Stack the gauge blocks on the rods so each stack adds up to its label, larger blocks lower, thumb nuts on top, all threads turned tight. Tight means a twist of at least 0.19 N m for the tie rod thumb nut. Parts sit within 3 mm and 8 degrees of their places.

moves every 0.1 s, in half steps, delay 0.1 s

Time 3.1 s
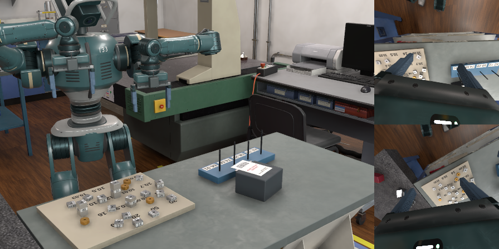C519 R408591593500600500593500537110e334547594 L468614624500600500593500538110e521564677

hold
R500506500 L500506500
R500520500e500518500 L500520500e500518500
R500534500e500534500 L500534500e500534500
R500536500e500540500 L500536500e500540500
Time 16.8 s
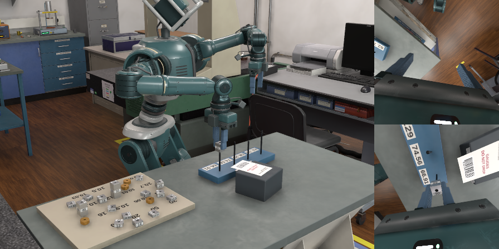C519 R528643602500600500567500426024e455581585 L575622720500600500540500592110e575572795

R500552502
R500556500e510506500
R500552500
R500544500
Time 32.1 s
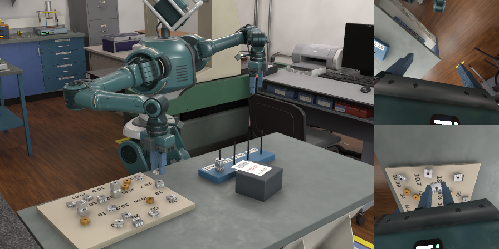C519 R479649571500600499576499435023e410594602 L575622720500600500540500592110e575572795

R586464556502506500500
R587466558500506500500
R586466556500506500500
R586466556502506498500
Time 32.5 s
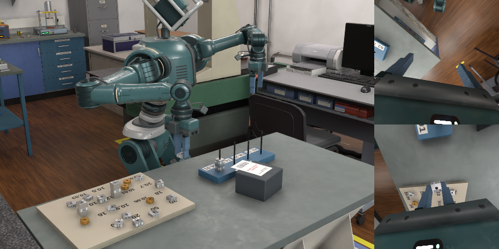C519 R497640583500600500573500432023e424590593 L575622720500600500540500592110e575572795

R586468556502508498500
R586470554500508500500
R579478550500506500500
R565486543500506500500e574476492
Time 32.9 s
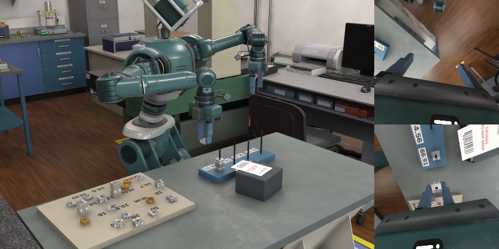C519 R517633595500600500569500428023e443585586 L575622720500600500540500592110e575572795

R543498529e546482496
R524506515502504498500e527490500
R510506506
R502502502
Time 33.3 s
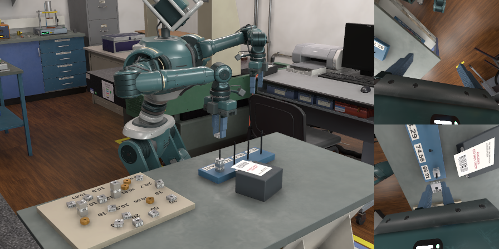C519 R527632602500600500566500425023e455581585 L575622720500600500540500592110e575572795

hold
hold
hold
R500508500
R500518500
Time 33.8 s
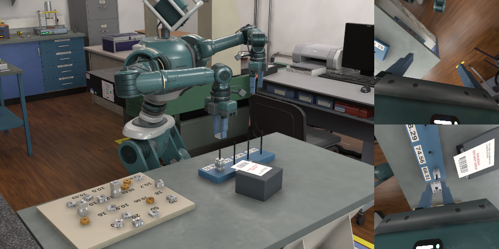C519 R527632602500600500566500425023e455581585 L575622720500600500540500592110e575572795

R500532500
R500540500
R500538500
R500532500
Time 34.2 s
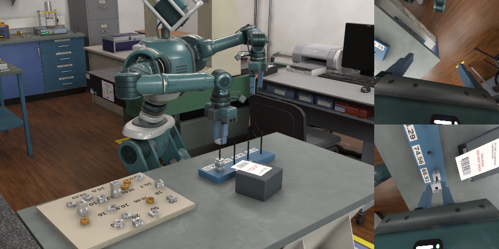C519 R528638602500600500566500425023e455582585 L575622720500600500540500592110e575572795

R500522500
R500512500
hold
hold
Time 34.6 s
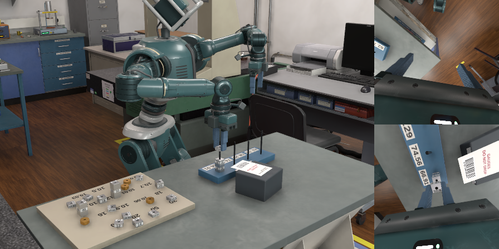C519 R528643602500600500566500425023e455584585 L575622720500600500540500592110e575572795

hold
R500512500
R500524500
R500532500
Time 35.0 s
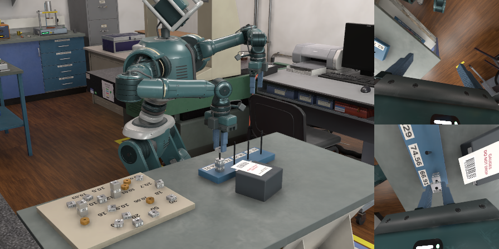C519 R528645602500600500566500425023e455584585 L575622720500600500540500592110e575572795

R500534500
R500526500
R500516500
hold
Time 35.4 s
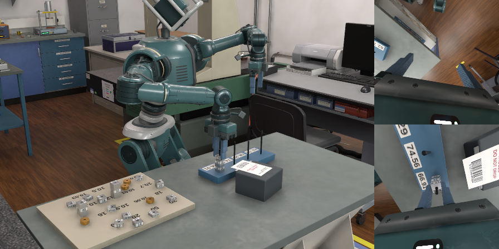C519 R528652602500600500566500425023e456586585 L575622720500600500540500592110e575572795

hold
hold
R500500500500500500513
hold
R500498500
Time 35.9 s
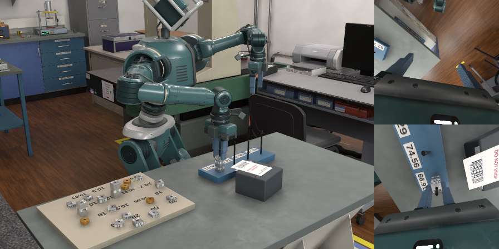C519 R528652602500600500566500425028e456586585 L575622720500600500540500592110e575572795

hold
hold
hold
R500486500
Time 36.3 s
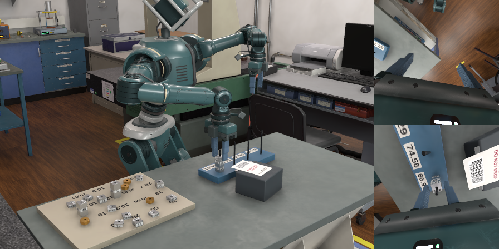C519 R528652602500600500566500425036e456586585 L575622720500600500540500592110e575572795

R500470500
R497446495
R489432486
R474442465
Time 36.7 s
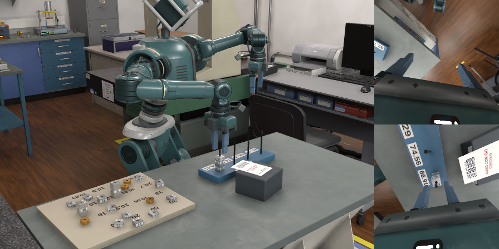C519 R527643601500600500566500425036e455585585 L575622720500600500540500592110e575572795

R459466444
R446494426
R441514419
R438522417
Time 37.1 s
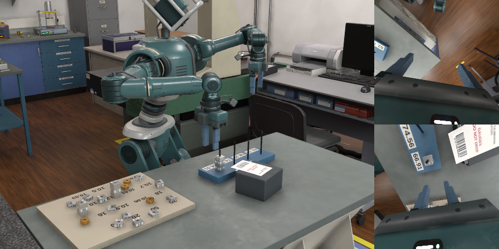C519 R517638588500600501566500425036e444585586 L575622720500600500540500592110e575572795

R440524417
R440526417
R438526416
R438526416498500500500
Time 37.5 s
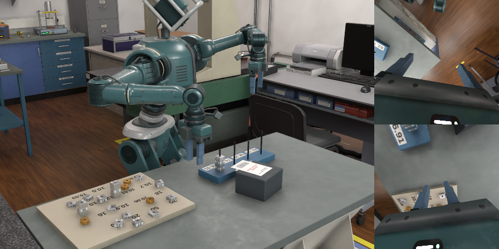C519 R504643570500600501566500425036e432588589 L575622720500600500540500592110e575572795

R440526417
R440526417
R440526417
R441526419
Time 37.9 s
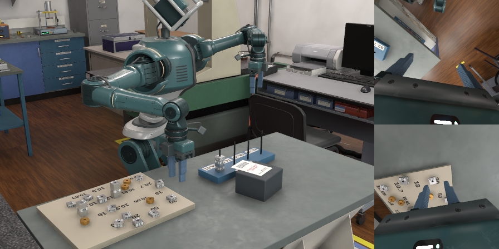C519 R490649552500600500566500425036e427589591 L575622720500600500540500592110e575572795

R441528421
R450530431
R459530444
R474526465
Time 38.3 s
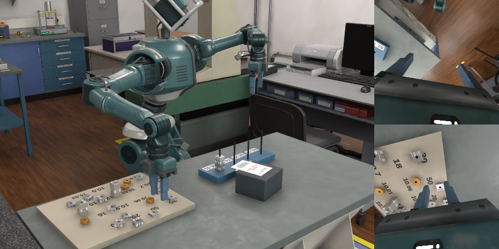C519 R478655536500600500566500425036e428589591 L575622720500600500540500592110e575572795

R487520480
R496510493
hold
R500500500
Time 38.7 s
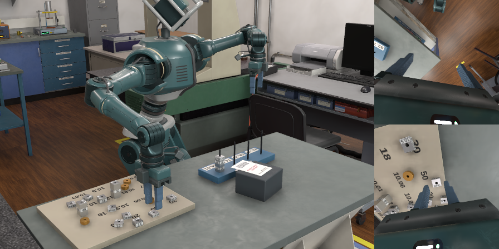C519 R475659532500600500566500425036e430589590 L575622720500600500540500592110e575572795

hold
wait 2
R500508500
R500516500
R500526498
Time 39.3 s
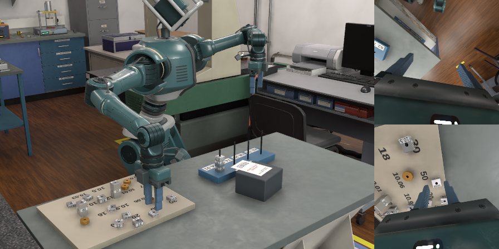C519 R475660532500600499566500425036e430589590 L575622720500600500540500592110e575572795

R500530498
R500524500
R498514500
R500506500
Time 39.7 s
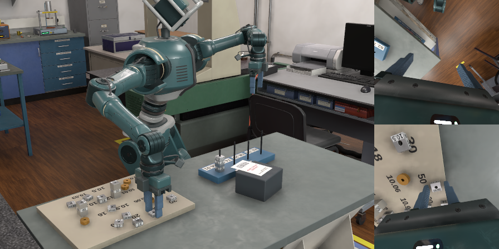C519 R475665532500600499566500425036e431590590 L575622720500600500540500592110e575572795

hold
hold
R500500500502500500483
hold
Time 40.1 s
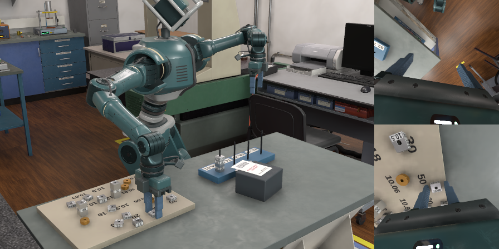C519 R475666532500600500566500425036e432590589 L575622720500600500540500592110e575572795

R500502500
hold
hold
hold
R500488500
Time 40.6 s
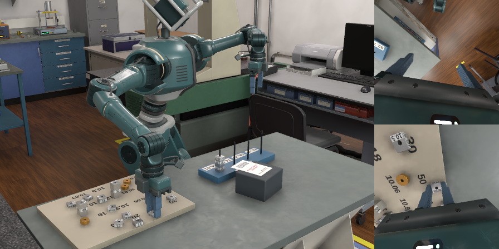C519 R475666532500600500566500425023e432590589 L575622720500600500540500592110e575572795

R503472503
R512450516
R523436532
R536436549
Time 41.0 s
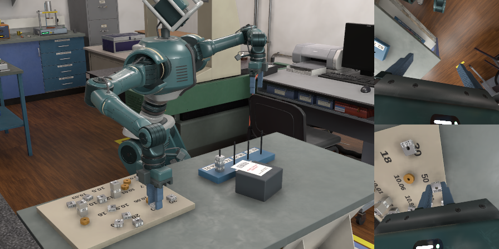C519 R477658534500600500566500425023e430589590 L575622720500600500540500592110e575572795

R547446565
R553456572500500500500
R554464576
R556470578
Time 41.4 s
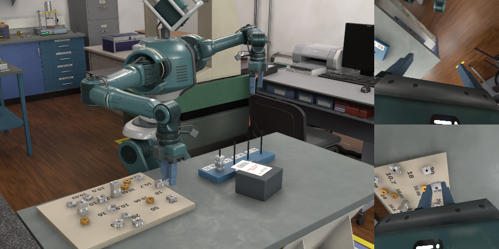C519 R487647548500600500566499425023e426588592 L575622720500600500540500592110e575572795

R559472579
R559474579
R557476579
R556474578500500500500
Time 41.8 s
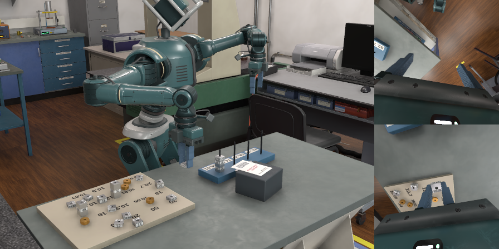C519 R500640566500600500566500425023e429588591 L575622720500600500540500592110e575572795

R558474577
R559474579
R557474579e552490486
R556476578e559486487 Le500496498
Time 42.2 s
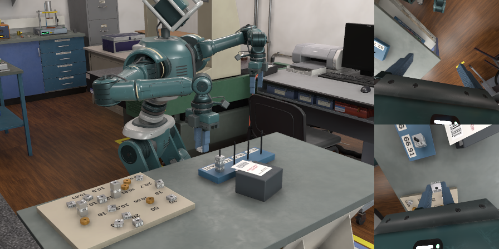C519 R513635583500600499566500425023e437588588 L575622720500600500540500592110e575572795

R556480578e563484490
R550486567e562490492
R541492554
R527502537
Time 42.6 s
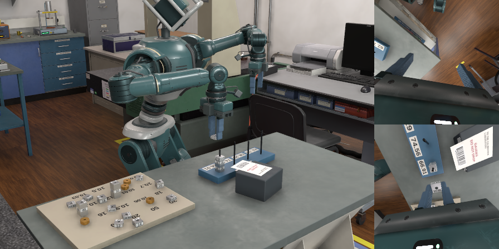C519 R524631598500600499566500425023e450585585 L575623720500600500540500592110e575571795

R515508521
hold
hold
hold
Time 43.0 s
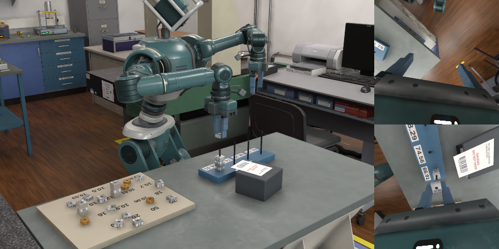C519 R527632602500600500566500425023e455585585 L575622720500600500540500592110e575571795

R500500500
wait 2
R500510500
R500520500
R500532500
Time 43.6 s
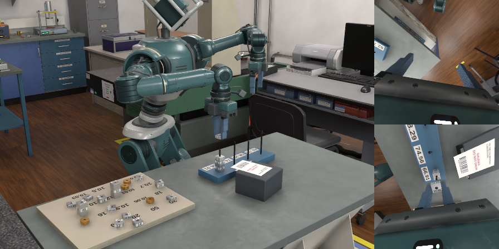C519 R527633602500600500566500425023e455585585 L575622720500600500540500592110e575571795

R500540500
R500538500
R500530500
R500520500
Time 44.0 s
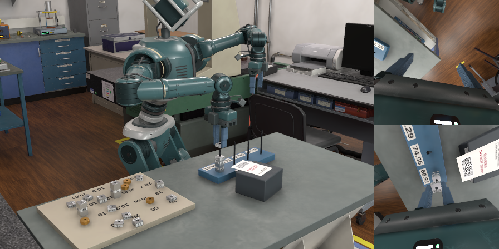C519 R528641602500600500566500425023e455587585 L575622720500600500540500592110e575571795

R500512500
hold
hold
hold
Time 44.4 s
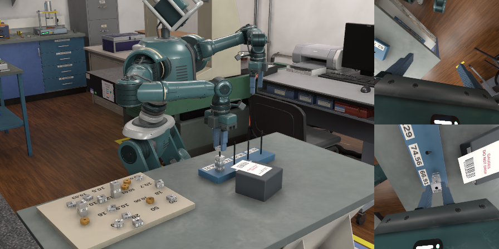C519 R527644602500600500566500425023e455588585 L575622720500600500540500592110e575571795

R500508500
R500516500
R500522500
R500522500
R500518500
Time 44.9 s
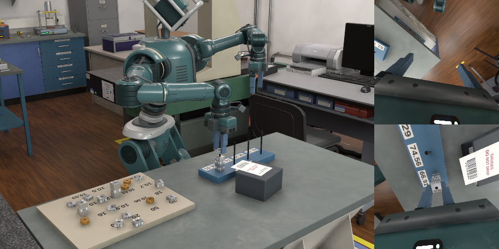C519 R527647602500600500566500425023e455588585 L575622720500600500540500592110e575571795

R500510500
R500504500
hold
hold
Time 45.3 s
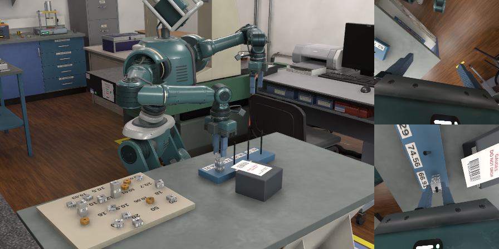C519 R528649602500600500566500425023e455589585 L575622720500600500540500592110e575571795

R500500500500500500513
R500498500
hold
hold
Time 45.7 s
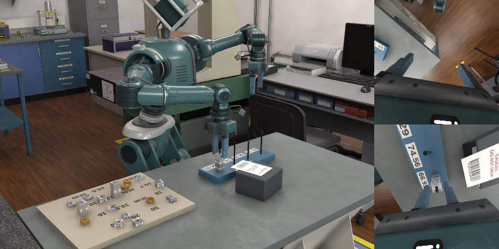C519 R528649602500600500566500425036e455589585 L575622720500600500540500592110e575571795

hold
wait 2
R488500490500498500500
R472498477500496500500
R450496458500494500500
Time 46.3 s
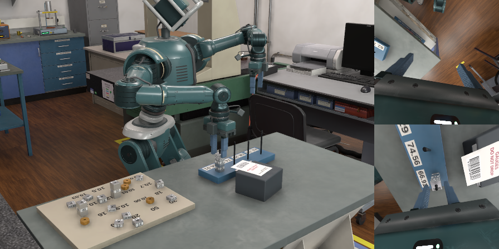C519 R526649601500600500567500426036e454589585 L575623720500600500540500592110e575571795

R432494444500492500500
R420494434500492500500
R417494431500492502500
R414494429500492502500
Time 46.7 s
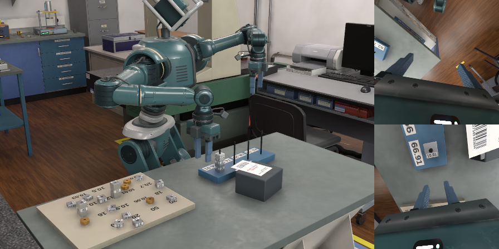C519 R510648588500600500571500430036e438589587 L575622720500600500540500592110e575571795

R415496431500492500500
R414494429500492500500
R416494429500492500500e443506531 Le500500500
R416494429500492502500e451508529
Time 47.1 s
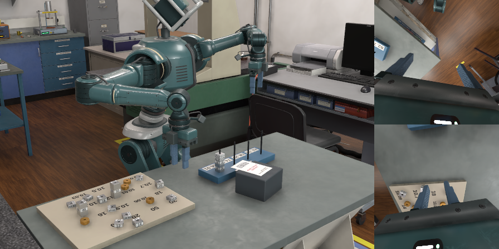C519 R491647573500600500575500434036e421588594 L575622720500600500540500592110e575571795

R414494429498492502500e459506528
R415494431498492500500
R415494431500492500500
R414494429500492502500
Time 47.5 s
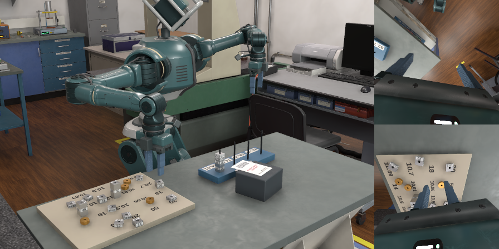C519 R472645558501600500579500439036e412589600 L575622720500600500540500592110e575571795

R416494429498492502500
R416494429498492500500e494504508
R414494429500492500500e500504500
R415496431500492500500e508500492
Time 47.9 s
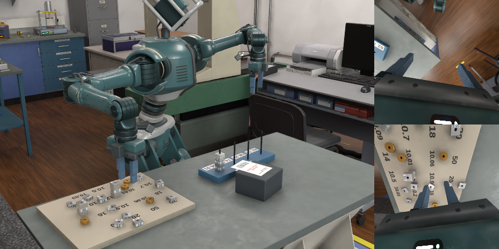C519 R453644542500600500582500443036e409589603 L575623720500600500540500592110e575571795

R417500431498492500500e517500486
R419512430498492500500e524498480
R424528435500492502500e539498473
R443548449500492502500e541504474
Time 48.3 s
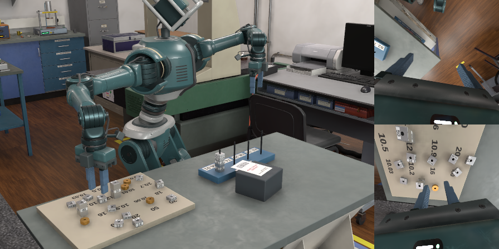C519 R434646528501600501586500448036e412589600 L575622720500600500540500592110e575571795

R466560467498492500500
R482550482498494500500
R492532494498496500500
R500516498
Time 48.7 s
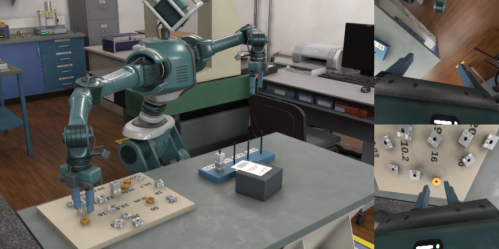C519 R427656521500600500588500453036e420590595 L575622720500600500540500592110e575572795

hold
hold
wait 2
R500508500
R500518500
